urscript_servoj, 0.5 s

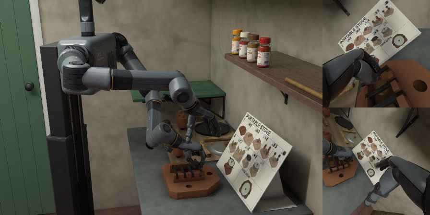R joints 59 76 -60 91 110 -52 -35, 630 -292 315, 0 0 -100, 58 81 0, 96, tips 17 -13 122, 29 106 123, 6 107 125, -18 107 121. L joints 48 -2 -85 55 -1 -82 114, 580 -84 93, 25 13 -96, -87 -40 -28, 5, tips 17 -36 123, 24 -57 124, 6 -57 125, -14 -42 57. Torso joints 816. Base. Camera 888 -1569 845, -29 91 -31, 96 29 -3
servoj([1.0279, 1.3199, -1.0555, 1.5846, 1.9173, -0.9120, -0.6085]) # right
rq_move(0) # right
set_thumb([0.017, -0.013, 0.122]) # right
set_index([0.029, 0.106, 0.123]) # right
set_middle([0.006, 0.107, 0.125]) # right
set_ring([-0.018, 0.107, 0.121]) # right
servoj([0.8399, -0.0295, -1.4846, 0.9525, -0.0260, -1.4350, 1.9846]) # left
rq_move(242) # left
set_thumb([0.017, -0.036, 0.123]) # left
set_index([0.024, -0.057, 0.124]) # left
set_middle([0.006, -0.057, 0.125]) # left
set_ring([-0.014, -0.042, 0.057]) # left
set_torso([0.816])
set_base([0.000, 0.000, 0.0000])

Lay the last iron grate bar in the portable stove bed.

servoj([1.0265, 1.3194, -1.0562, 1.5847, 1.9168, -0.9101, -0.6092]) # right
set_index([0.029, 0.106, 0.124]) # right
servoj([0.8870, -0.0322, -1.5696, 0.9392, 0.0625, -1.4254, 2.0252]) # left
rq_move(255) # left
set_thumb([0.018, -0.050, 0.118]) # left
set_index([0.023, -0.050, 0.122]) # left
set_middle([0.006, -0.050, 0.121]) # left
set_ring([-0.013, -0.041, 0.057]) # left
set_torso([0.817])
set_base([0.000, 0.000, -0.0004])
